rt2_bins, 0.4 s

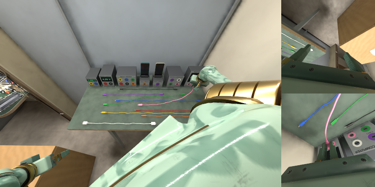R 223 -699 120, 21 -35 -92, 87 49 1, 11. L 373 239 144, 40 -9 -91, 19 98 -1, 110. Base. Head -40 51. Camera 96 -48 659, 48 -40 -78, -64 -77 0

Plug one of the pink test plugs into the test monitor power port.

0 140 109 104 126 127 180 254 128 128 128 128 128 128 0 128 128 128 128 128
